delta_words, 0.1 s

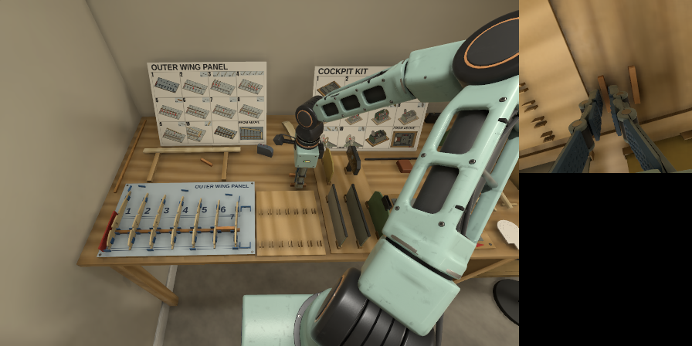R 133 655 487, 0 100 0, 4 0 100, 12. Base. Head -1 52. Camera 1536, 0 78 62, 100 0 0

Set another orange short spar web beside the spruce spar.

R down 7 tipaway 0 B500500500
